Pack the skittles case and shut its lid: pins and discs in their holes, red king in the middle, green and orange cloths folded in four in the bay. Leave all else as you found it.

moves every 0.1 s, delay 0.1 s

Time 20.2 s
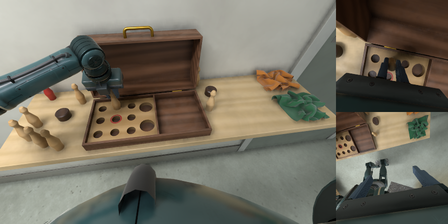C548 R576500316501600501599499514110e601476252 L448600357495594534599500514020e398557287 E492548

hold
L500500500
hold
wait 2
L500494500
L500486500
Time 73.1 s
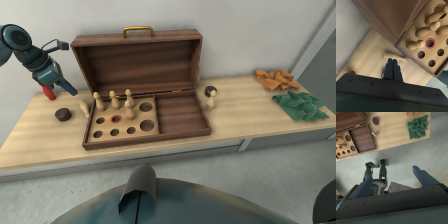C548 R576500316501600501599499514110e601476252 L414596357524596516555500416001e386554276 E492548

L493503496499506503540
L489505494498508504540
L487505493498509505540
L487505493498509505538
L487505493498510505500
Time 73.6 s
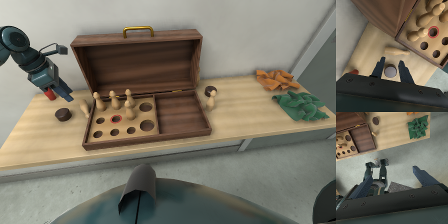C548 R576500316501600501599499514110e601476253 L408598354519598510543501410046e385553276 E492548

L487506493498510505500
L487506493499510505500
L487505493499510505500
L487505492498510505500
L487505493498510504500
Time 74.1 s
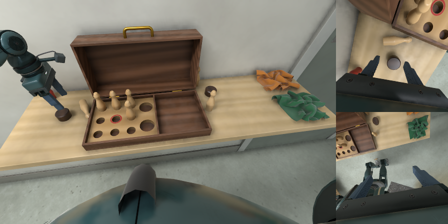C548 R576500316501600501599499514110e601476253 L401601350512599504525501403066e384553275 E492548

L488505494498509504500
L490504495499507504500
L494502497499504503500
hold
L499500500
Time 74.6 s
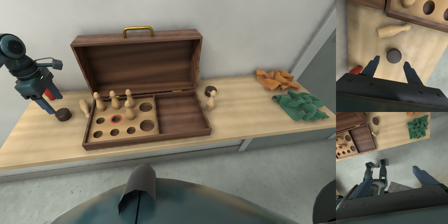C548 R576500316501600501599499514110e601476253 L397603348507600501515500401066e384553274 E492548

hold
L500500500
L501502500
L501506499
L502511499
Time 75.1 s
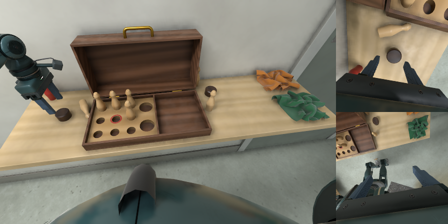C548 R576500316501600501599499514110e601476253 L397604348507600501515500401066e384553274 E492548

L502516499
L503519499
L503520498
L503519498
L502514499
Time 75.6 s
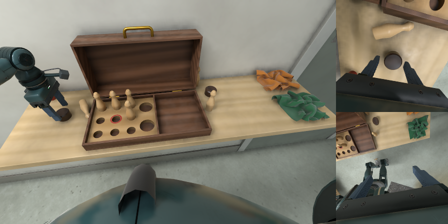C548 R576500316501600501599499514110e601476253 L399613347507600501515500401066e384557273 E492548

L501509499
L501504500
hold
L500500500
L500500500500500500495
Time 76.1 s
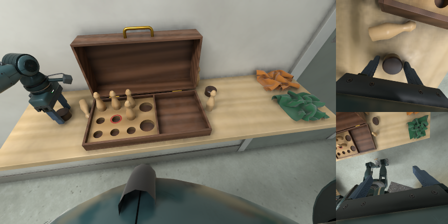C548 R576500316501600501599499514110e601476252 L399615347507600501515500401066e384558273 E492548

hold
L500500500500500499495
hold
L500500500500500500495
hold
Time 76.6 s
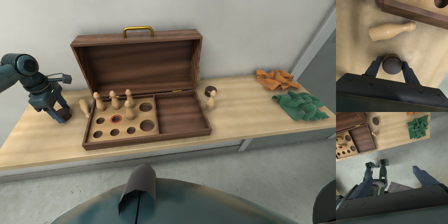C548 R576500316501600501599499514110e601476253 L399615347507600501515500401051e384558273 E492548

L500500500500500500495
hold
L500500500500500500495
hold
L500500500500500500495
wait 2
L501493500
L502486499
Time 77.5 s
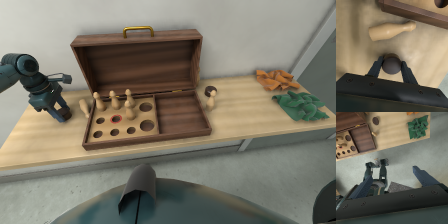C548 R576500316501600501599499514110e601476252 L399615347507600501515500401049e384558273 E492548

L503477499e496487499
L504471498e496485500
L505468498
L505469498
L505469499
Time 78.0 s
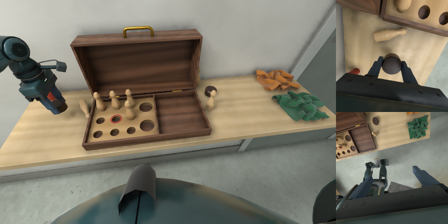C548 R576500316501600501599499514110e601476252 L401600346507600501515500401049e383552273 E492548

L505469499
L507472498
L510474498
L514478499
L519482500
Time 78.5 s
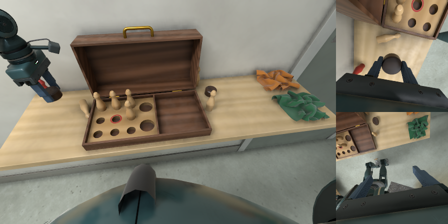C548 R576500316501600501599499514110e601476253 L406586345507600501515500401049e383547275 E492548

L525486500
L530490500
L536495500
L538499500
L539500500e512499512
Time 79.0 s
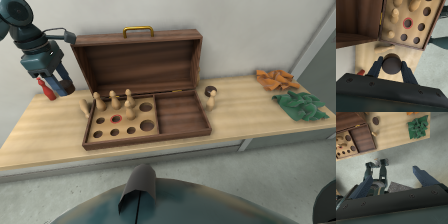C548 R576500316501600501599499514110e601476252 L423582346507600501515500401049e388546280 E492548

L540500501500501500500
L540500502
L539500503
L539500504
L539500506
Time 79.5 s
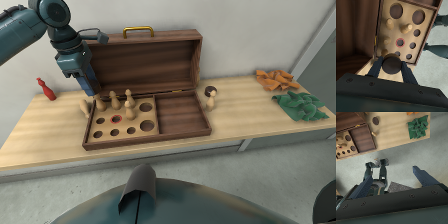C548 R576500316501600501599499514110e601476252 L443582347507600501514500401049e398547289 E492548

L538500507
L538499509
L538500510
L538500510
L538500510e531494514
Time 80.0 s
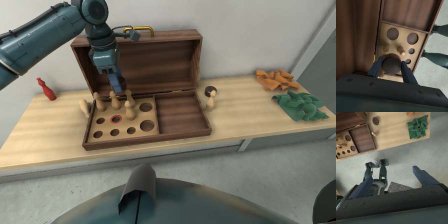C548 R576500316501600501599499514110e601476252 L464582352507600500514499401049e413546298 E492548

L536501510e530492512
L530506508e526498509
L521513505
L510520503
L503525501
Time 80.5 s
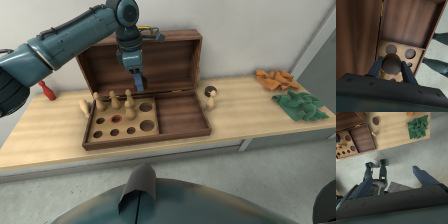C548 R576500316501600501599499514110e601476252 L477587356507600501514500401049e424546301 E492548

L501527500
L500528500
L500528500
L500527500
L500522500
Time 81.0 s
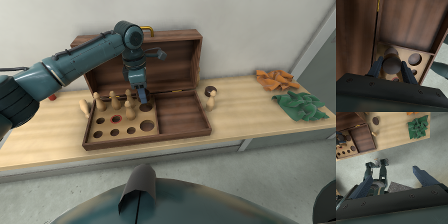C548 R576500316501600501599499514110e601476252 L477601356507600501514500401049e424554300 E492548

L500516500
L500509500
hold
hold
hold
L500504500
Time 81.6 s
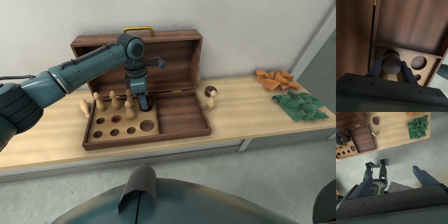C548 R576500316501600501599499514110e601476252 L477606356507600501514500401049e424556300 E492548

L500508501
L500510501
L500508500
L499507500
L499506500
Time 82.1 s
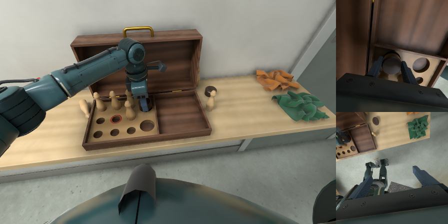C548 R576500316501600501599499514110e601476252 L477610356507600501514500401049e425558300 E492548

L500507500
L500507500
hold
hold
hold
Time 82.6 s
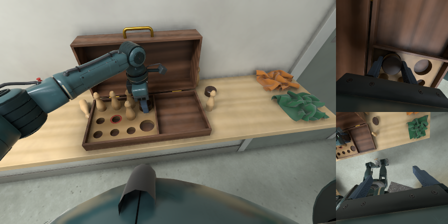C548 R576500316501600501599499514110e601476253 L477612356508600501514500401049e425559299 E492548

L499502499
L500500499
hold
L501501500
L501502500
hold
L500503500
L500504500500500500500
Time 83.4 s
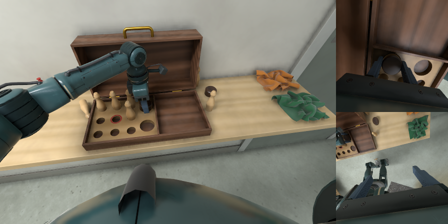C548 R576500316501600501599499514110e601476253 L478612356507600501514500401049e425559300 E492548

hold
hold
L500502500
L501500500500500500510
L501500500500500500509
hold
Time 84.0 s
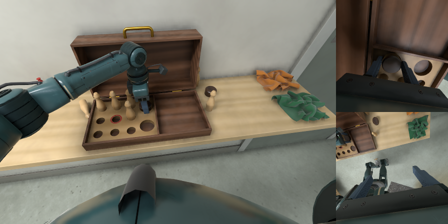C548 R576500316501600501599499514110e601476252 L478612356507600501514500401058e425559300 E492548

L500500500
hold
hold
L500493500
L500484500
L500474500e498484504
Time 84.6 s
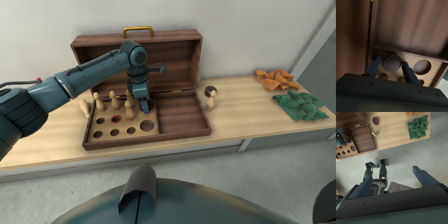C548 R576500316501600501599499514110e601476252 L478609356507600501514500401058e425558300 E492548

L499468500
L499465500
L500465500
L499466500
L496469499500499500522
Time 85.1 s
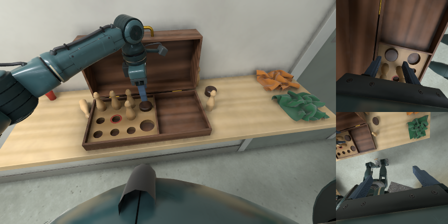C548 R576500316501600501599499514110e601476253 L478591356507600501514500401058e424549301 E492548

L491479498499493500500
L487488497500487500500
L483495496500484500500
L481498495500483500500
L480500495500482500500
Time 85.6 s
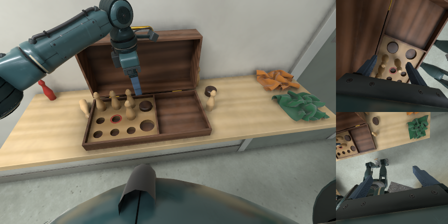C548 R576500316501600501599499514110e601476253 L471585354507600503536500407080e418547300 E492548

L480500495500482500500
L479500494500482500500e481501492
L479499494500483499500e481499492
L479499495500483499500
L480499495500482500500
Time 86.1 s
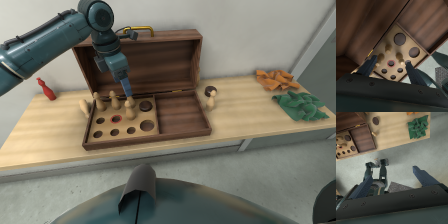C548 R576500316501600501599499514110e601476253 L460584351507600505564500423080e408548295 E492548

L480500495500482500500
L480500495500482500500
L479500496500483500500
L479499497500483500500
L479499498500482500500
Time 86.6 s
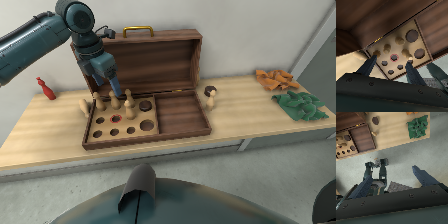C548 R576500316501600501599499514110e601476253 L449584349504600507585500447080e400549290 E492548

L480500499500482500500
L480500500500483500500
L479500500500483499500
L479500502500482499500
L479501503500482500500
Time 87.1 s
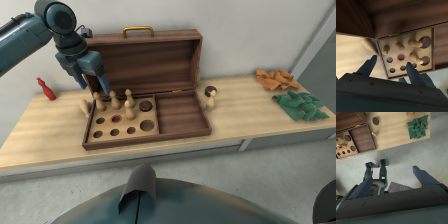C548 R576500316501600501599499514110e601476253 L438584349503600509597499478080e395550286 E492548

L480501504500483500500
L479501505500483499500
L479501505500482499500e493498494
L479501506500482500500e495497496
L479500506500482500500e496497497
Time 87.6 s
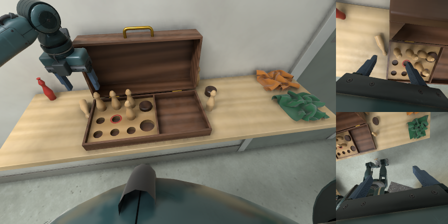C548 R576500316501600501599499514110e601476253 L427584351501600509599498510080e392549284 E492548

L480501506500483499500
L480501506501483499500
L480501506501483500500
L480502506500482500500
L481503505500483499500
